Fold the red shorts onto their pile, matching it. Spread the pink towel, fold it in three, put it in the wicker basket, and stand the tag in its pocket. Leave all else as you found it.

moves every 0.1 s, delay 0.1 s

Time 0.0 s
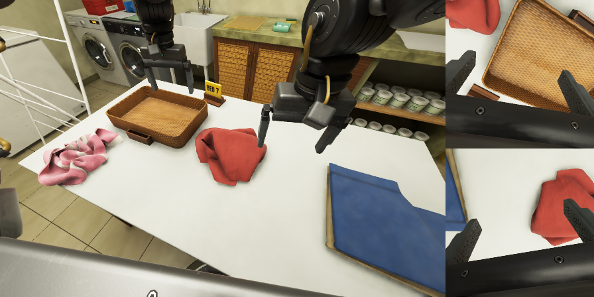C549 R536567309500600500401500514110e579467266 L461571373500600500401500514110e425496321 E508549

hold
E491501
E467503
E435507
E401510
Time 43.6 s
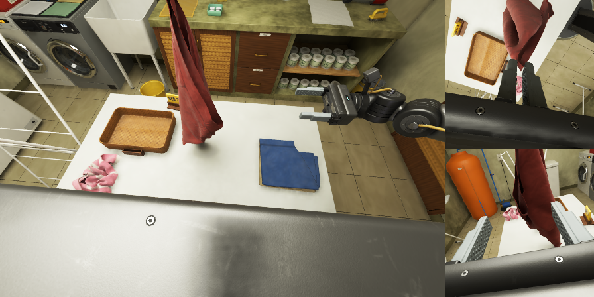C562 R554588333400503509509500600080e652555272 L475532353500600500509500400009e440467295 E505562

hold
hold
hold
hold
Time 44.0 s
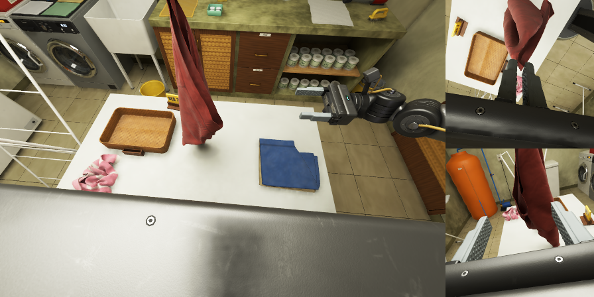C562 R554588333400503509509500600080e652555272 L475532353500600500509500400009e440467295 E505562

hold
hold
hold
hold
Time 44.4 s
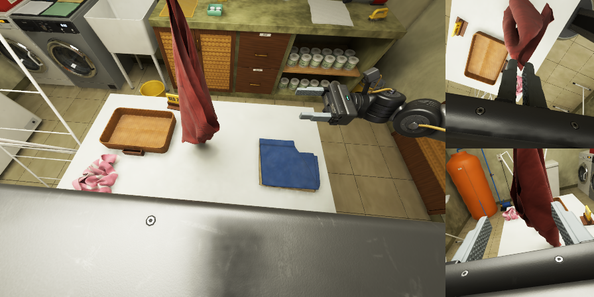C562 R554588333400503509509500600080e652555272 L475532353500600500509500400009e440467295 E505562

hold
hold
hold
hold
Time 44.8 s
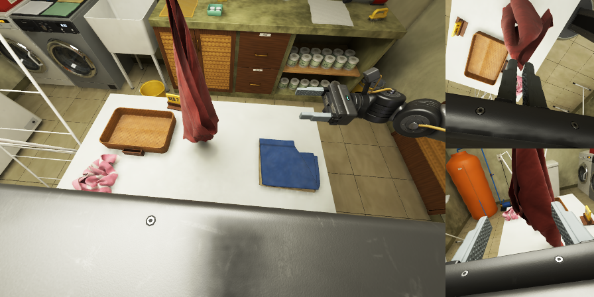C562 R554588333400503509509500600080e652555272 L475532353500600500509500400009e440467295 E505562

hold
hold
hold
hold
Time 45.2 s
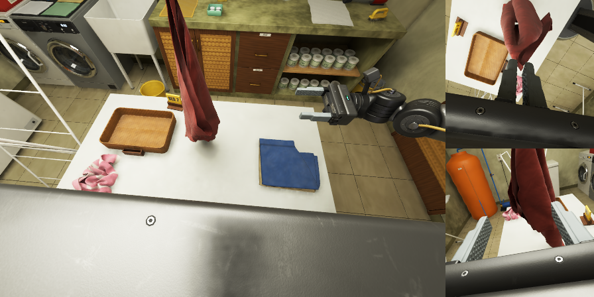C562 R554588333400503509509500600080e652555272 L475532353500600500509500400009e440467295 E505562

hold
hold
hold
hold
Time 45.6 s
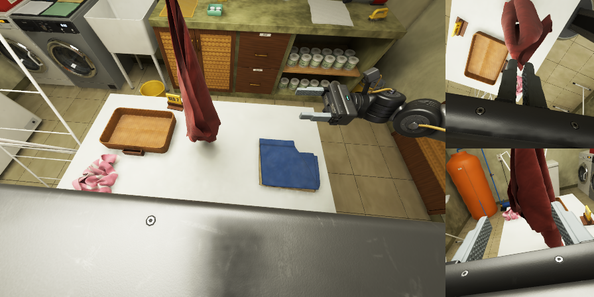C562 R554588333400503509509500600080e652555272 L475532353500600500509500400009e440467295 E505562

hold
hold
hold
hold
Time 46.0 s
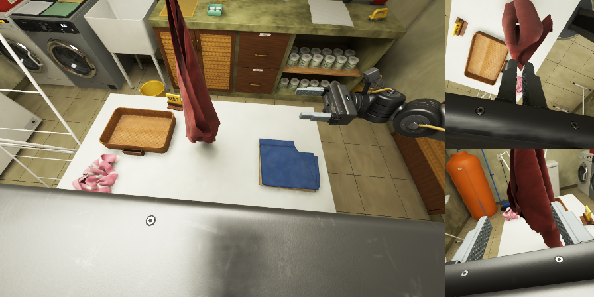C562 R554588333400503509509500600080e652555272 L475532353500600500509500400009e440467295 E505562

hold
hold
hold
hold
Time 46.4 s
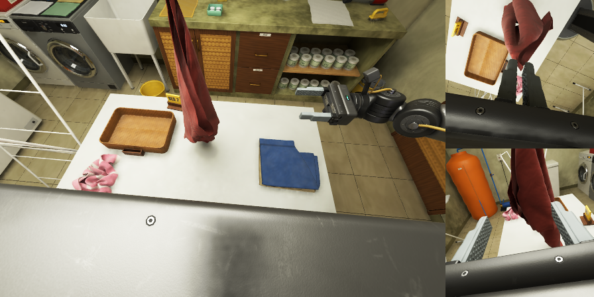C562 R554588333400503509509500600080e652555272 L475532353500600500509500400009e440467295 E505562

hold
hold
hold
hold
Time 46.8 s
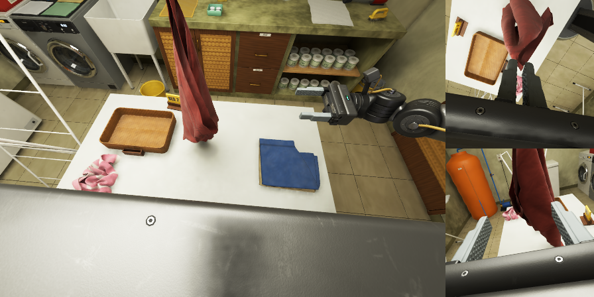C562 R554588333400503509509500600080e652555272 L475532353500600500509500400009e440467295 E505562

hold
hold
hold
hold
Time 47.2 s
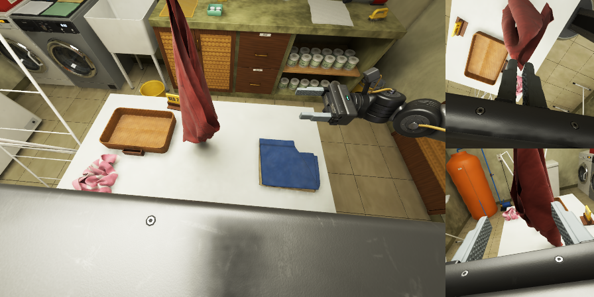C562 R554588333400503509509500600080e652555272 L475532353500600500509500400009e440467295 E505562

hold
hold
hold
hold
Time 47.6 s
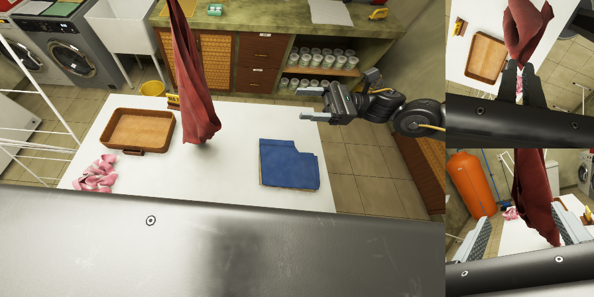C562 R554588333400503509509500600080e652555272 L475532353500600500509500400009e440467295 E505562

hold
hold
hold
hold
hold
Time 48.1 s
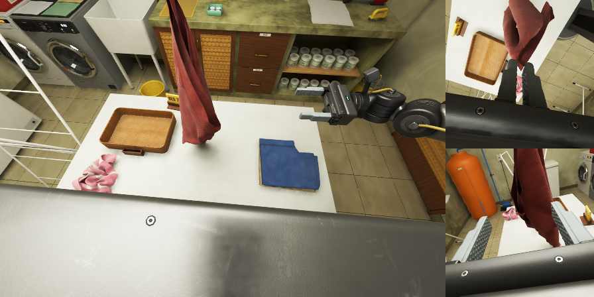C562 R554588333400503509509500600080e652555272 L475532353500600500509500400009e440467295 E505562

hold
hold
hold
hold
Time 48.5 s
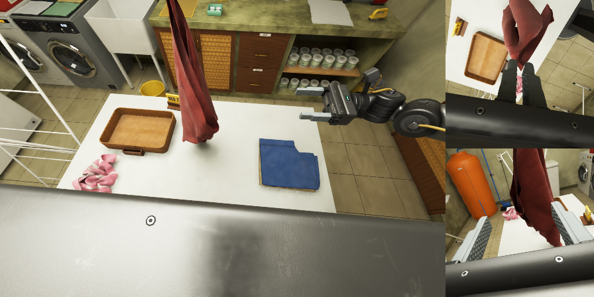C562 R554588333400503509509500600080e652555272 L475532353500600500509500400009e440467295 E505562

hold
hold
hold
hold
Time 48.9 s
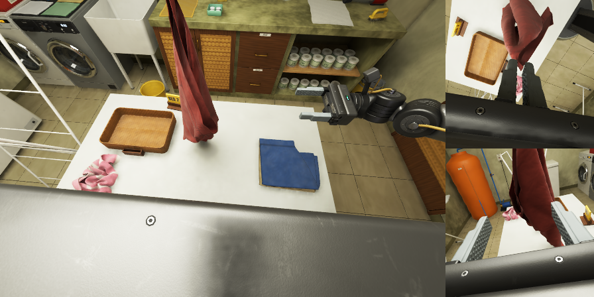C562 R554588333400503509509500600080e652555272 L475532353500600500509500400009e440467295 E505562

hold
hold
hold
hold
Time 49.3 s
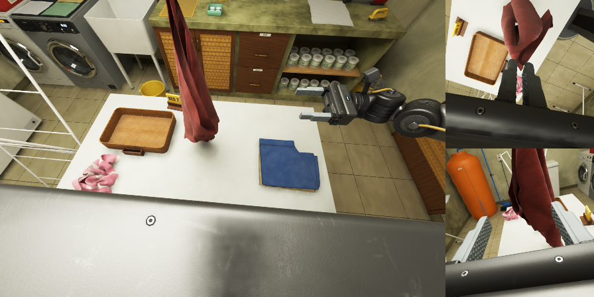C562 R554588333400503509509500600080e652555272 L475532353500600500509500400009e440467295 E505562

hold
hold
hold
hold
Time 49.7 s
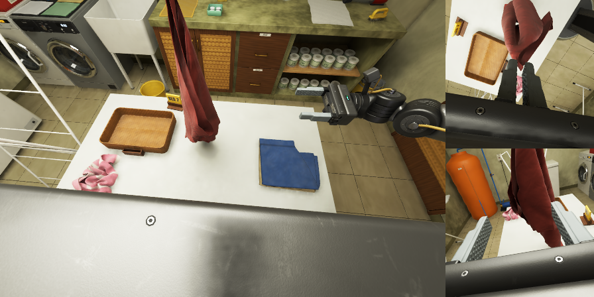C562 R554588333400503509509500600080e652555272 L475532353500600500509500400009e440467295 E505562

hold
hold
hold
hold
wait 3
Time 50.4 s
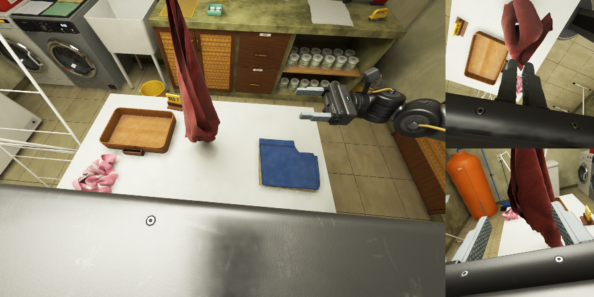C562 R554588333400503509509500600080e652555272 L475532353500600500509500400009e440467295 E505562

hold
hold
hold
hold
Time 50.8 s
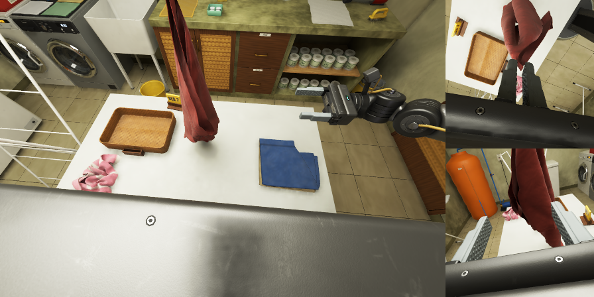C562 R554588333400503509509500600080e652555272 L475532353500600500509500400009e440467295 E505562

hold
hold
hold
hold
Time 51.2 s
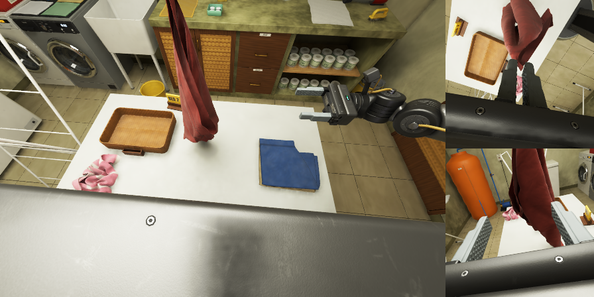C562 R554588333400503509509500600080e652555272 L475532353500600500509500400009e440467295 E505562

hold
hold
hold
hold
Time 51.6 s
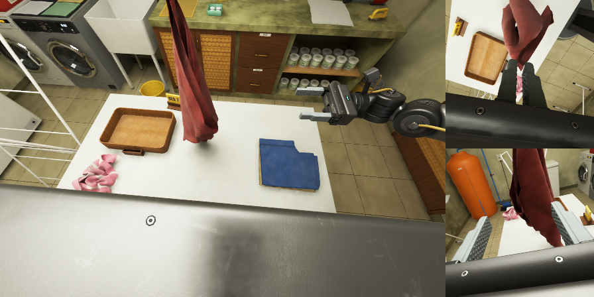C562 R554588333400503509509500600080e652555272 L475532353500600500509500400009e440467295 E505562

hold
hold
hold
hold
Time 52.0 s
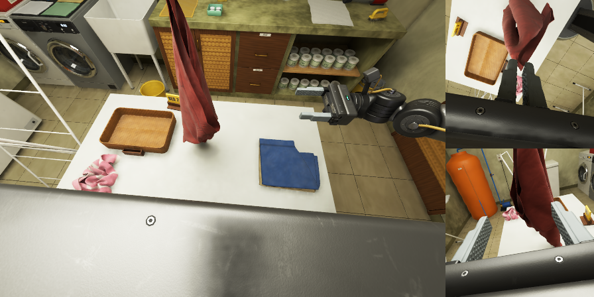C562 R554588333400503509509500600080e652555272 L475532353500600500509500400009e440467295 E505562

hold
hold
hold
hold
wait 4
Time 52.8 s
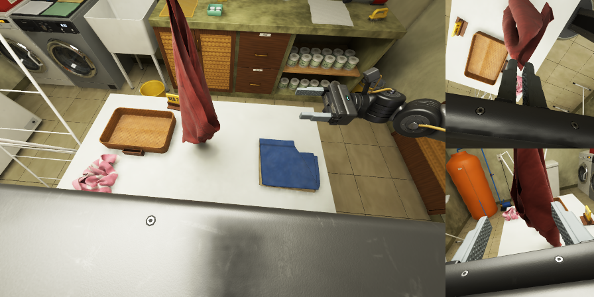C562 R554588333400503509509500600080e652555272 L475532353500600500509500400009e440467295 E505562

hold
hold
hold
hold
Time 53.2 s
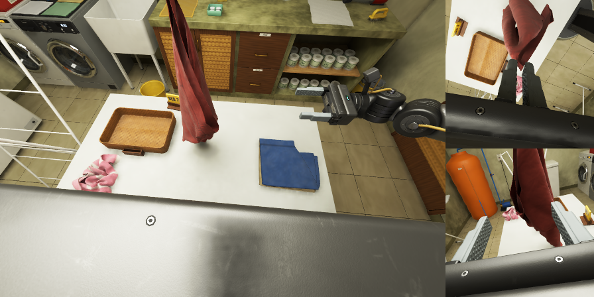C562 R554588333400503509509500600080e652555272 L475532353500600500509500400009e440467295 E505562

hold
hold
hold
hold
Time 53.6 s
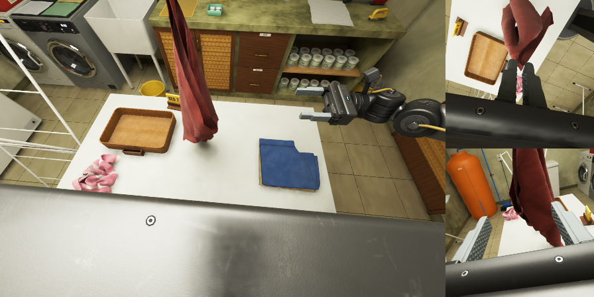C562 R554588333400503509509500600080e652555272 L475532353500600500509500400009e440467295 E505562

hold
hold
hold
hold
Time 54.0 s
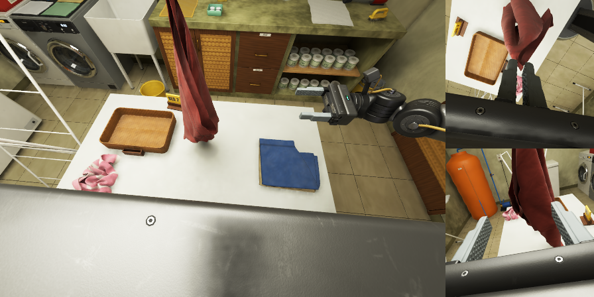C562 R554588333400503509509500600080e652555272 L475532353500600500509500400009e440467295 E505562

hold
hold
hold
hold
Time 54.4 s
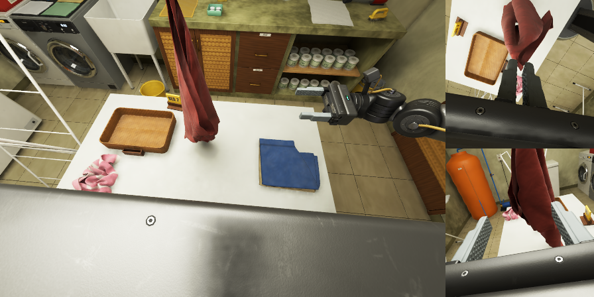C562 R554588333400503509509500600080e652555272 L475532353500600500509500400009e440467295 E505562

hold
hold
hold
hold
R486505496500505499497
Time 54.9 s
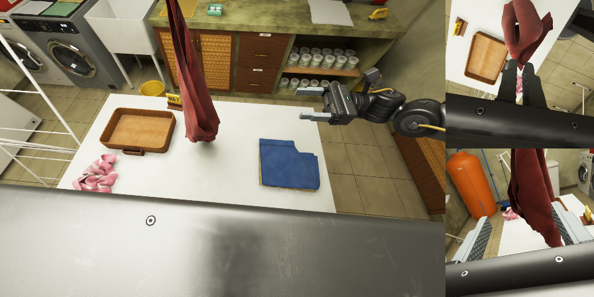C562 R554588333400503509509500600080e652555272 L475532353500600500509500400009e440467295 E505562

R473511492500509498500
R465514489499512498500
R464515489499512497495e496507509
R465515490499512497500
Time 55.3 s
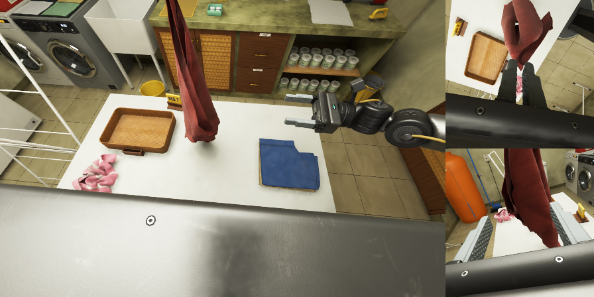C562 R544592331402505520521501598073e652557273 L475532353500600500509500400009e440467295 E505562

R466514490499512498500
R466514490498512498500
R466515490498512497495
R466514490499512497500
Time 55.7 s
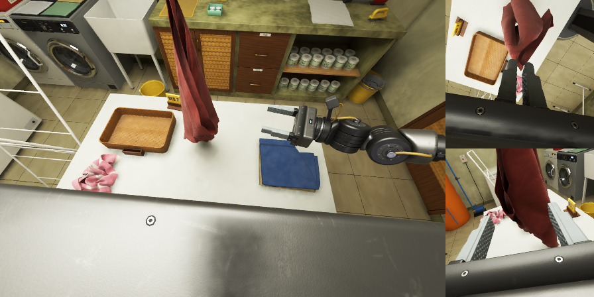C562 R530597327407509536536502593068e648563278 L475532353500600500509500400009e440467294 E505562

R465514490499513498500
R465514490499513498500e469544523
R466515490499512498495e464551519
R466515490499512497500e458559513
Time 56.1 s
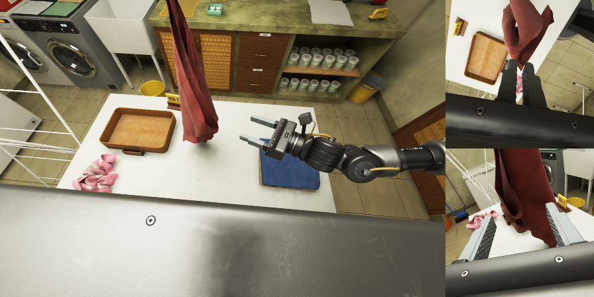C562 R516603323415513551551501586063e639577287 L475532353500600500509500400009e440467295 E505562

R466515490499512497500e450569504
R467515489499513498500e444578491
R469514489499512498500
R480509492
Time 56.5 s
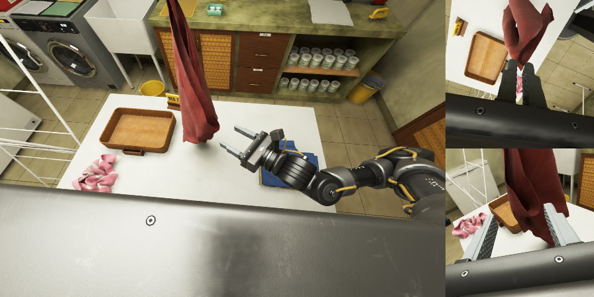C562 R503609319424516563564501576063e620602290 L475532353500600500509500400009e440467294 E505562

R492504497500504499497
hold
hold
hold
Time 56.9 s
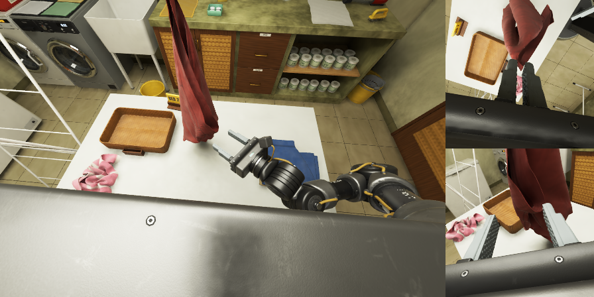C562 R500611318428518567568500573060e610616284 L475532353500600500509500400009e440467295 E505562

L500499500
hold
hold
hold
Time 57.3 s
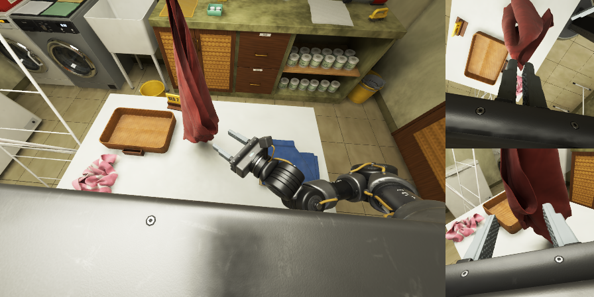C562 R500611318428517567568500573060e609616284 L475532353500600500509500400009e440467295 E505562

hold
hold
hold
hold
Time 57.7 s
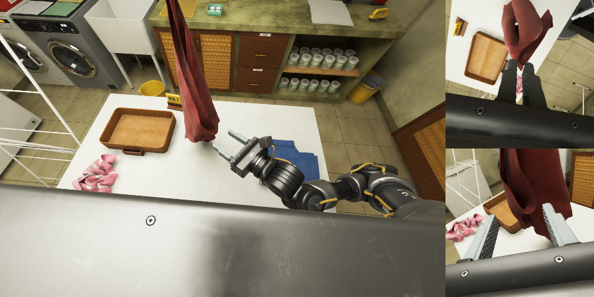C562 R499611318428517567568500573060e609616284 L475532353500600500509500400009e440467295 E505562

hold
hold
hold
hold
hold
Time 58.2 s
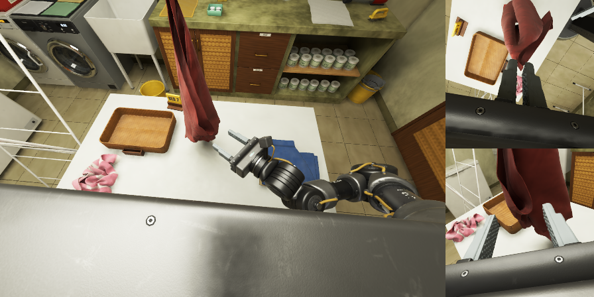C562 R500610318428517567568500573060e609616284 L475532353500600500509500400009e440467295 E505562

hold
hold
hold
hold
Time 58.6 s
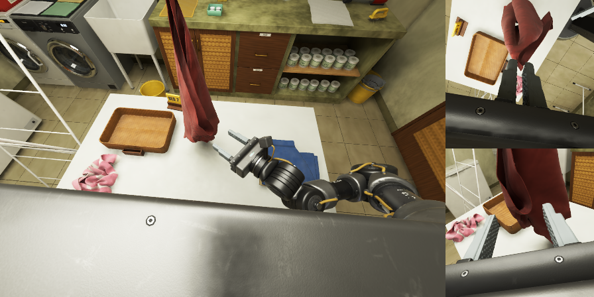C562 R500610318428517567568500573060e609616284 L475532353500600500509500400009e440467295 E505562

hold
R495505506
R491510513500500500503
R488513517
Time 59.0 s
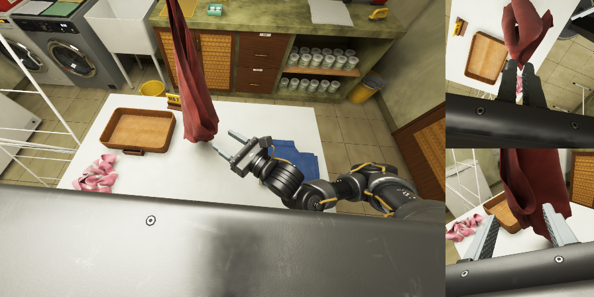C562 R499611319428517567568500573060e609616285 L475532353500600500509500400009e440467295 E505562

R488514518
R487514517
R487514516
R487510515e489493515
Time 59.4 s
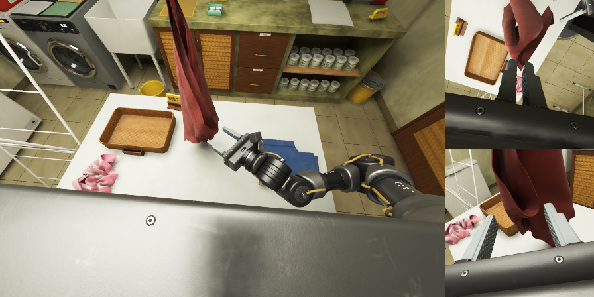C562 R495616325428517567568500573063e607613290 L475532353500600500509500400009e440467294 E505562

R486507514
R485505514
R485505514
R485504514
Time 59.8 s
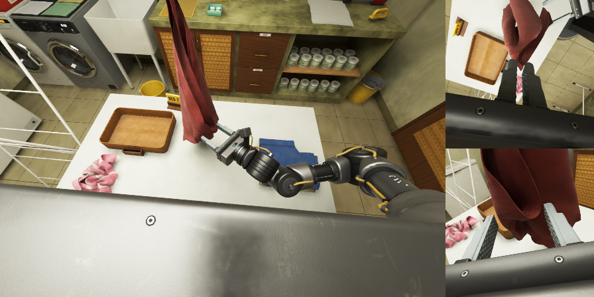C562 R489620332428517567568500573063e602611296 L475532353500600500509500400009e440467295 E505562

R486504513
R490503508
hold
hold
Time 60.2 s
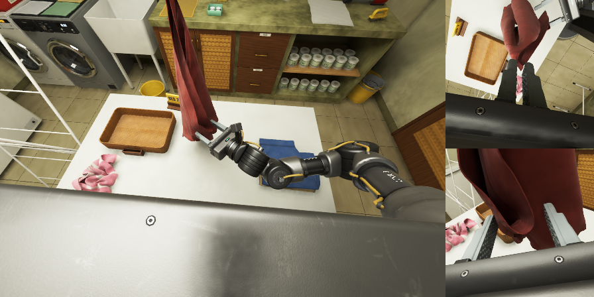C562 R483622337428517567568500573063e597610299 L475532353500600500509500400009e440467295 E505562

hold
hold
hold
hold
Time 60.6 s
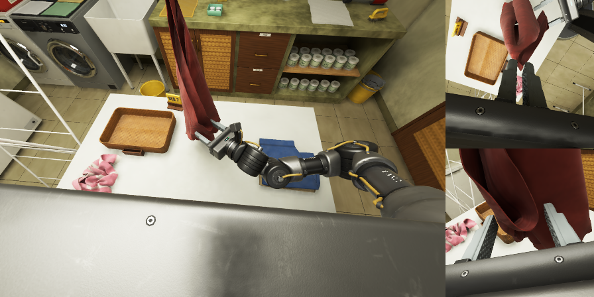C562 R483622337428517567568500573063e597610299 L475532353500600500509500400009e440467295 E505562

hold
hold
hold
hold
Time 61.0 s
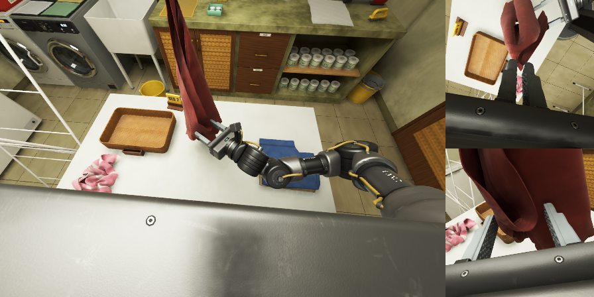C562 R483622337428517567568500573063e597610299 L475532353500600500509500400009e440467295 E505562

hold
hold
hold
hold
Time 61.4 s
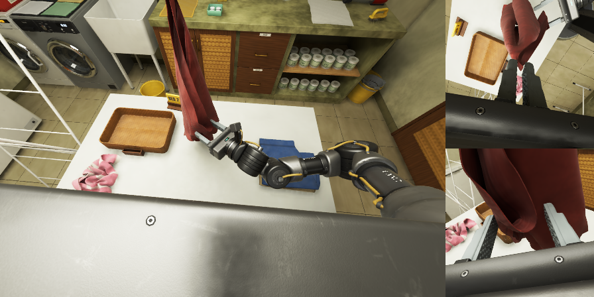C562 R483622337428517567568500573063e597610299 L475532353500600500509500400009e440467295 E505562

hold
hold
hold
hold
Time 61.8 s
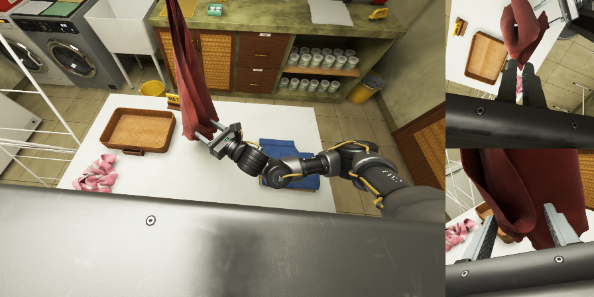C562 R483622337428517567568500573063e597610299 L475532353500600500509500400009e440467295 E505562

hold
hold
hold
hold
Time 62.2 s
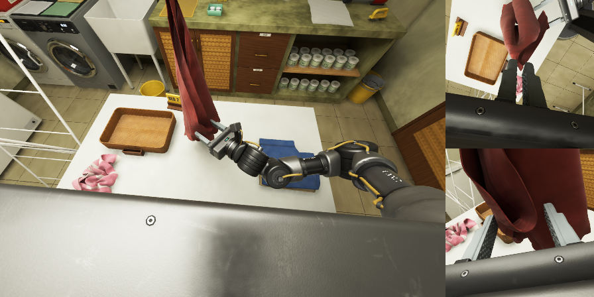C562 R483622337428517567568500573063e597610299 L475532353500600500509500400009e440467295 E505562

hold
hold
hold
hold
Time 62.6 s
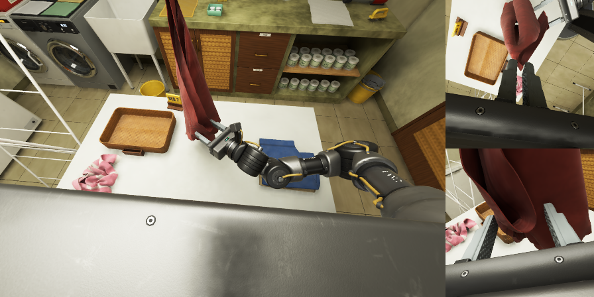C562 R483622337428517567568500573063e597610299 L475532353500600500509500400009e440467295 E505562

hold
hold
hold
hold
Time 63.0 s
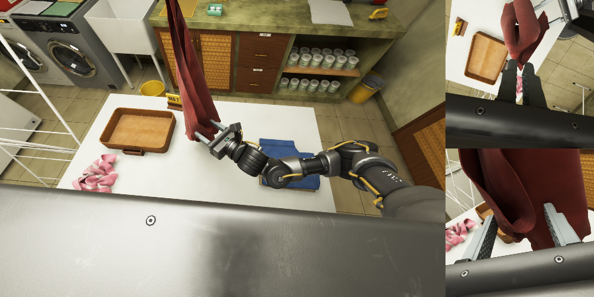C562 R483622337428517567568500573063e597610299 L475532353500600500509500400009e440467295 E505562

hold
hold
hold
hold
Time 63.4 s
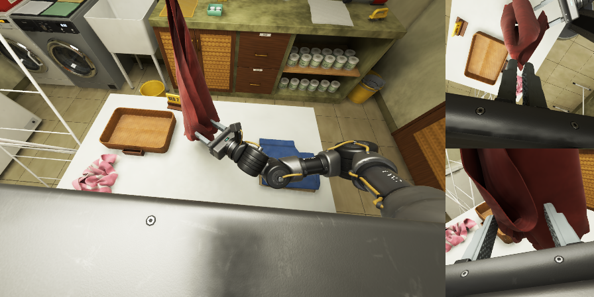C562 R483622337428517567568500573063e597610299 L475532353500600500509500400009e440467295 E505562

hold
hold
hold
hold
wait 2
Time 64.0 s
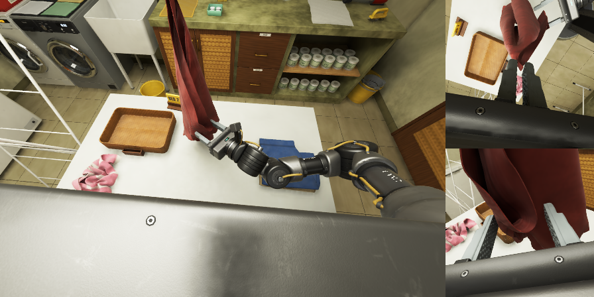C562 R483622337428517567568500573063e597610299 L475532353500600500509500400009e440467295 E505562

hold
hold
hold
hold
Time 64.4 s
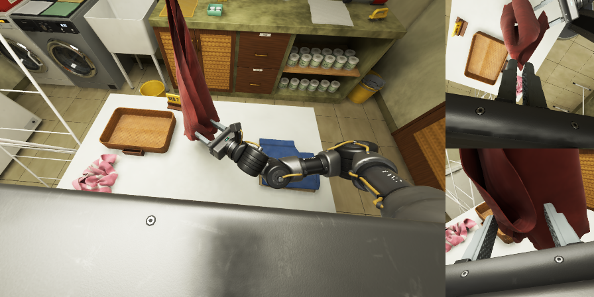C562 R483622337428517567568500573063e597610299 L475532353500600500509500400009e440467295 E505562

hold
hold
hold
hold
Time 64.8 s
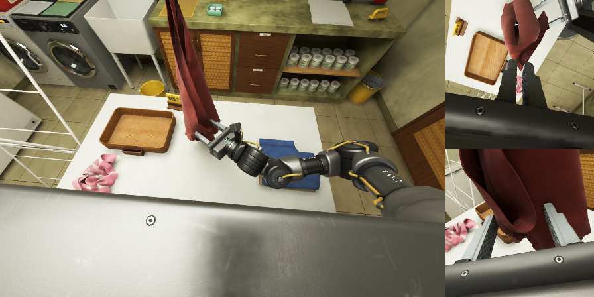C562 R483622337428517567568500573063e597610299 L475532353500600500509500400009e440467295 E505562

R500500500500500500487
hold
hold
R500499499
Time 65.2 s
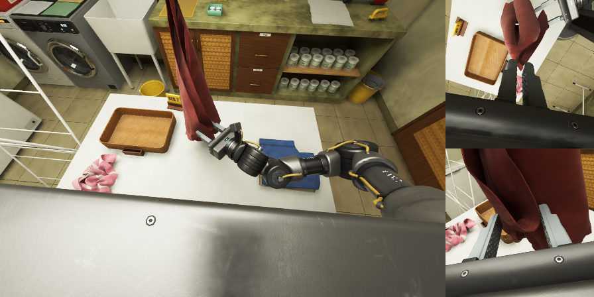C562 R483622337428517567568500573051e597610299 L475532353500600500509500400009e440467295 E505562

R500499499500500500490
R500499499500500500490
R500500500500500500497
hold
